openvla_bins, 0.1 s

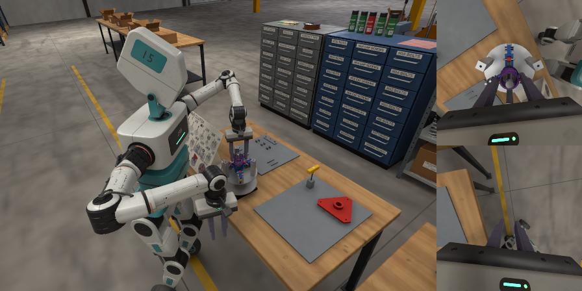R 1 310 904, 5 83 56, -96 19 -20, 30. L 107 62 1331, 5 82 56, -98 14 -13, 61. Base. Camera 1789, -5 -83 -56

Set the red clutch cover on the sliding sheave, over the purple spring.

128 128 128 128 128 128 60 128 125 126 128 128 128 134 128 128 128
